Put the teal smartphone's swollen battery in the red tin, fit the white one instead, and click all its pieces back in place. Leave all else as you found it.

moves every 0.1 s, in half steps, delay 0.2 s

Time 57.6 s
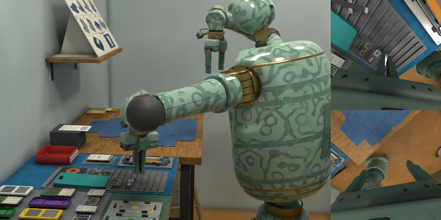C513 R554567715501600500552500585110e615534746 L484630589500600500592500539007e490563518

L502502500
hold
hold
hold
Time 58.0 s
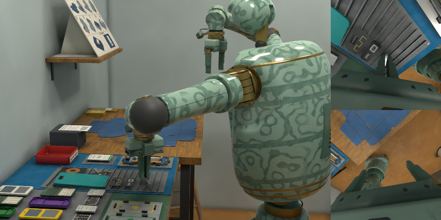C513 R554567715501600500552500585110e615534746 L487632587500600500592500539007e492563516

L498506500
L496512500
L498510500
L500506500500500500510
L502502500500500500506
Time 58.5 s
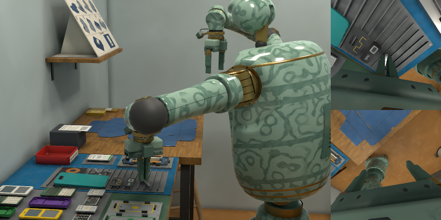C513 R554567715501600500552500585110e615534746 L486634587500600500592500539007e492564516

hold
hold
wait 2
L500494500
L500488500500498500500
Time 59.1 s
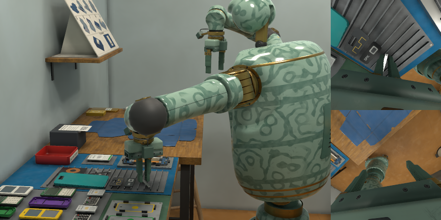C513 R554567715501600500552500585110e615534746 L486634587500600500592500539012e492564516

L494486503500488500500
L487488507500474500500
L477490515500458500500
L470492519500446500503
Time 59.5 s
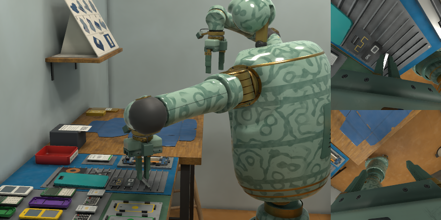C513 R554567715501600500552500585110e615534746 L485632587500600500589500545013e492564516

L468494522500442500500
L466494522500442500500
L466494522500442500500
L466494522502442500500
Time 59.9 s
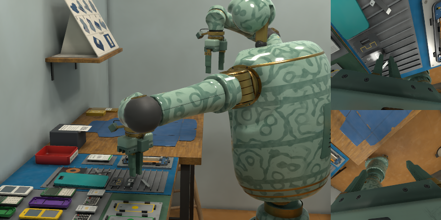C513 R554567715501600500552500585110e615534746 L479631592500600499565500576016e488564520

L464496522502442502500e483490526
L466496524500442500500e483492524
L466496522500442500500
L466498522500442500500
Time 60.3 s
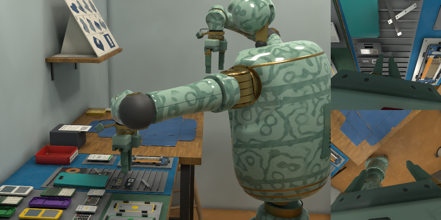C513 R554567715501600500552500585110e615534746 L471630596500600500527500596016e485563526

L464498522500442500500
L464498522500444500500
L468498522500454502500
L472500519500468502500
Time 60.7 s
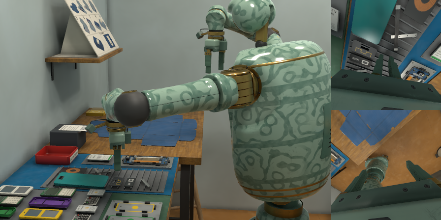C513 R554567715501600500552500585110e615534746 L463630601501600500483501599016e481563532

L479502512500484502500
L487504507500494500500
L494504505
hold
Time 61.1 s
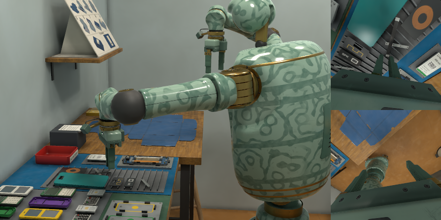C513 R554567715501600500552500585110e615534746 L458630605500600499463501593016e479563537

hold
hold
L500500498
hold
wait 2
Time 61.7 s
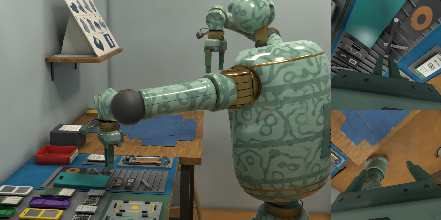C513 R554567715501600500552500585110e615534746 L457631605500600499463501593016e478564538

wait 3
L500506502
L500514502502500502500
L500516502
L500514500
L500510500
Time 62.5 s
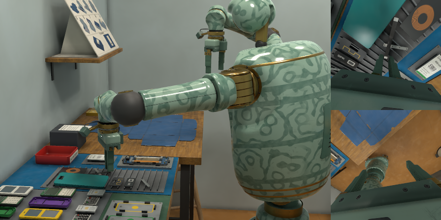C513 R554567715501600500552500585110e615534746 L457633606500600500463500593016e478564538

hold
hold
L500502500500500500493
hold
hold
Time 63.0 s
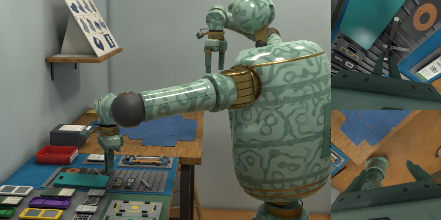C513 R554567715501600500552500585110e615534746 L457635606500600500463500593016e478565538

hold
L500502500500500500497
L500502500500500500505
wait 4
L502488500
L504476500500502500500
L520476498500512500500
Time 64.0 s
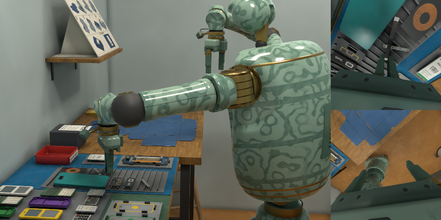C513 R554567715501600500552500585110e615534746 L457635606500600500463500593009e478565538

L542484495500524500500
L570492494500532500500
L592498492500534500500
L604504491500534500500
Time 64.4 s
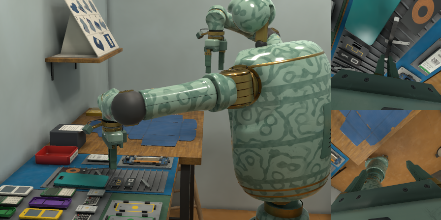C513 R554567715501600500552500585110e615534746 L461631605500600500472500596009e479564536

L604508491500532498500
L588512492500530498500
L566514493498526498500
L540512496500516498500
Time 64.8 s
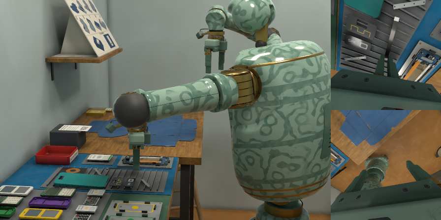C513 R554567715501600500552500585110e615534746 L479631604499600501493499600009e481564532

L518510498500508500500
L506508499500502500500
L500506500500500500510
L500504500500500500507
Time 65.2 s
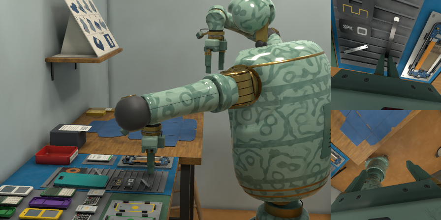C513 R554567715501600500552500585110e615534746 L491634603500600500510500600009e481566532

hold
hold
hold
hold
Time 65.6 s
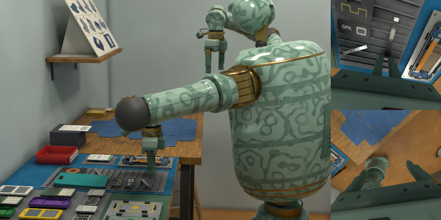C513 R554567715501600500552500585110e615534746 L491634603500600500510500600016e481567532

L502490500
L502482500500502500500
L498480504500512500500
L497484510500526500500
L496488519500542500500
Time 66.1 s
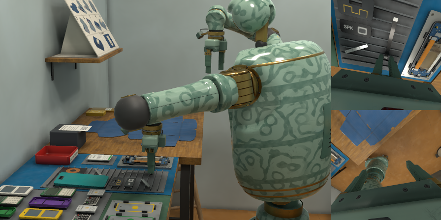C513 R554567715501600500552500585110e615534746 L491632603500600500511500599016e481566532

L497488526500554500540
L496488533500560500540
L496490535500560500540
L494492535500558500540
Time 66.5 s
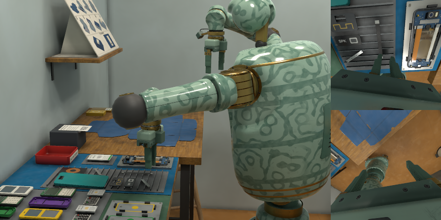C513 R554567715501600500552500585110e615534746 L491630607500600500544500590037e479566536

L494494535500560500540
L494496535500560500514
L494496535500558502500
L496498537500558502500
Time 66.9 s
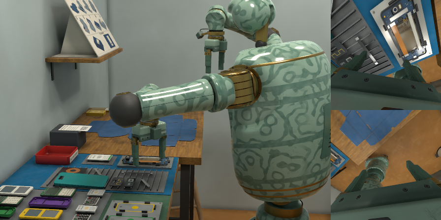C513 R554567715501600500552500585110e615534746 L489628615500600500579500562105e477567543

L496500535500560500500
L494500535502560500500
L494502535502556500500
L495506531500546502500
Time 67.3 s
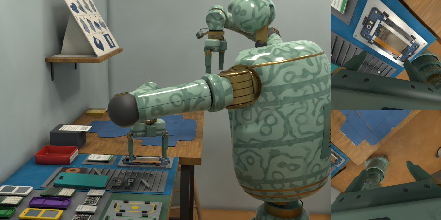C513 R554567715501600500552500585110e615534746 L488628623500600499598500522105e475568551

L497508526500532502500
L498508518500516500500
L499508510500506500500
L500506504
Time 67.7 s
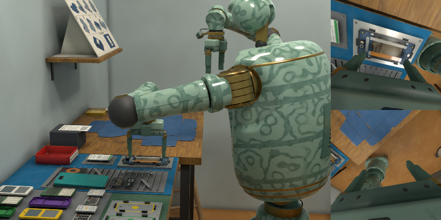C513 R554567715501600500552500585110e615534746 L487629629500600500600500492105e474571558

L500504500
hold
hold
hold
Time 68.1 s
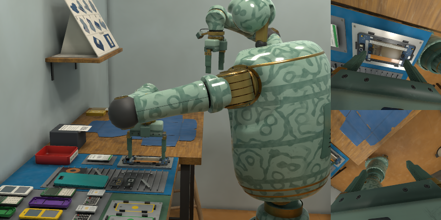C513 R554567715501600500552500585110e615534746 L487631630500600500600500490105e474572559

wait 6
L502508500
L502516500
L500514500
hold
hold
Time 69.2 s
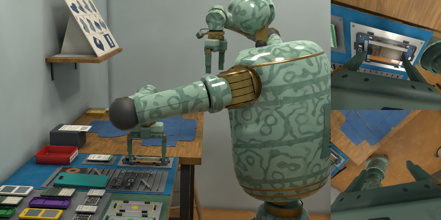C513 R554567715501600500552500585110e615534746 L487632630500600500600500490105e474573559

L500500500500500500495
hold
L500500498
L500502498
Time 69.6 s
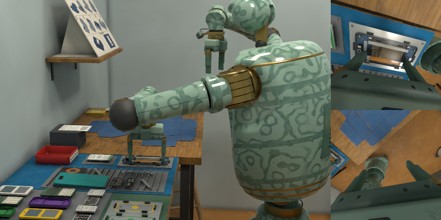C513 R554567715501600500552500585110e615534746 L487633630500600500600500491102e474574559

hold
L500504500
L500504500500500500490
hold
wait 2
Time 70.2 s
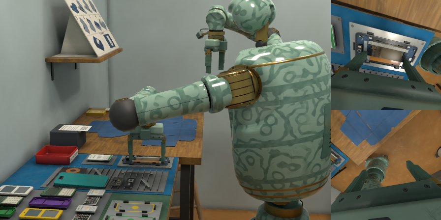C513 R554567715501600500552500585110e615534746 L487633630500600500600500491101e474574559

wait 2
L500498500
L500492500
L500486500
L500480500
L502480498
L502484496
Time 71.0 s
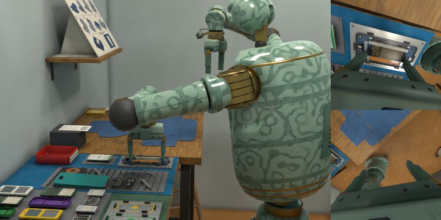C513 R553567715501600500552500585110e615534746 L487632630500600500600500491101e474573559

L496486484
L490488465
L483498439
L477510422
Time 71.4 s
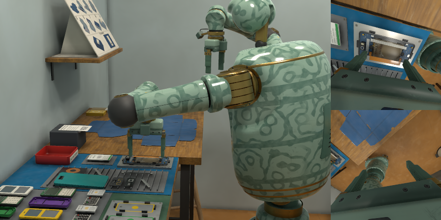C513 R554567716501600500552500585110e615534746 L486629629500600500600500491101e474571558

L478522428
L484526445
L491522471
L497514488
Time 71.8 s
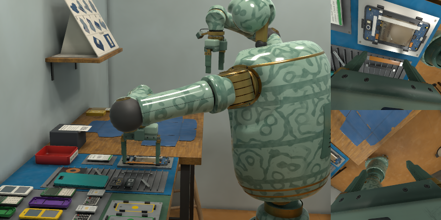C513 R554567715501600500552500585110e615534746 L482630615500600500600500491101e477571543

L500510496
L500508500500500500510
L500504500500500500504
hold
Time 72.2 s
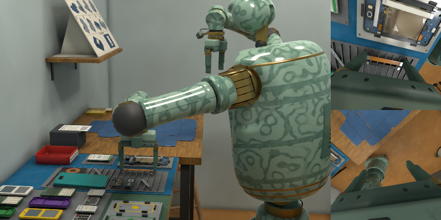C513 R554567715501600500552500585110e615534746 L481634611500600500600500491101e479572539

hold
hold
hold
L500492500
L502486502
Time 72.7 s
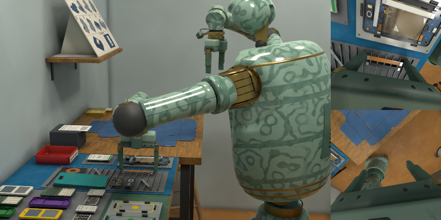C513 R554567715501600500552500585110e615534746 L481635611500600500600500491105e479572539

L506478515
L510476533
L515478561
L521482582
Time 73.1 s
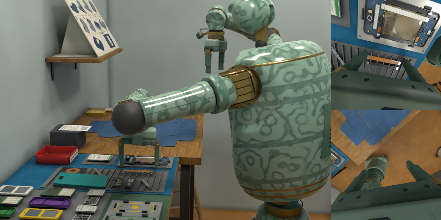C513 R554567715501600500552500585110e615534746 L481631613500600500600500491105e478571540

L524488588
L523498580
L518508558
L510514537
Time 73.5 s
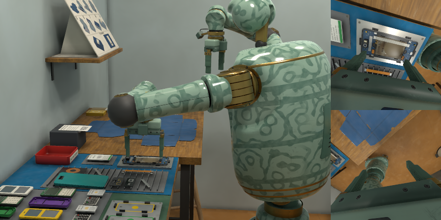C513 R554567716501600500552500585110e615534746 L485628630500600499600500491105e474570557

L504512516
L502506504
hold
hold
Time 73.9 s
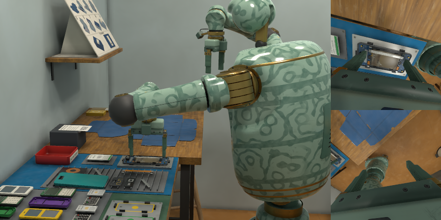C513 R554567715501600500552500585110e615534746 L487631637500600499600500491105e473572566

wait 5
L500500500
hold
hold
hold
L500506498
L500514498
L500512500
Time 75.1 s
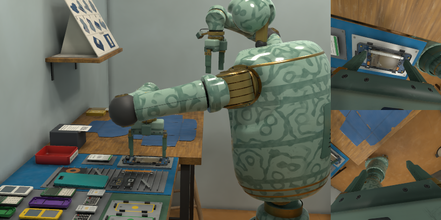C513 R554567715501600500552500585110e615534746 L487631637500600500600500491105e474572566

hold
hold
L502500498502500500496
hold
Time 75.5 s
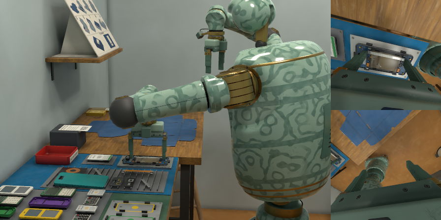C513 R554567715501600500552500585110e615534746 L487633637500600500600500491105e474574566

L500500498
L500502498
L500504500
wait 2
L500504498498500500490
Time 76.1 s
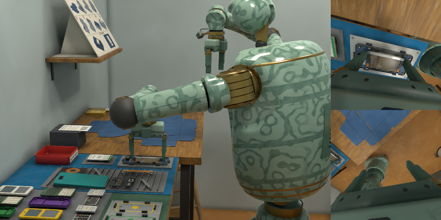C513 R554567715501600500552500585110e615534746 L487633637500600501600500490102e474574566

hold
hold
hold
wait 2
L500498500
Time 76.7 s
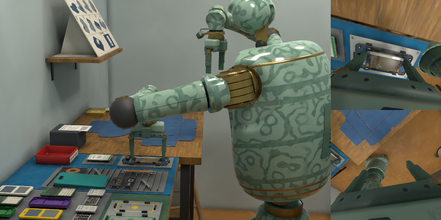C513 R554567715501600500552500585110e615534746 L487633637500600500600500490101e474574566

L500492500
L500486500
L500480500
L500474500
L500482496
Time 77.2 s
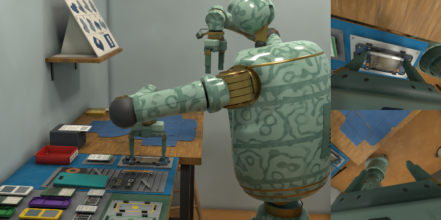C513 R553567715501600500552500585110e615534746 L487632637500600500600500490101e474573566

L498486482
L494488464
R502498498 L489494441
L485498421
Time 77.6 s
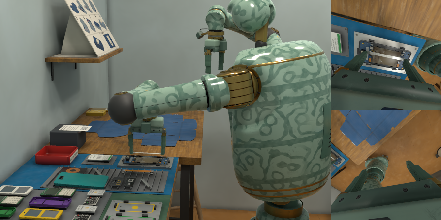C513 R554567716501600500552500585110e615534746 L487628634500600500600500490101e473571564

L482504409
L482508407
L482512409
L484514411
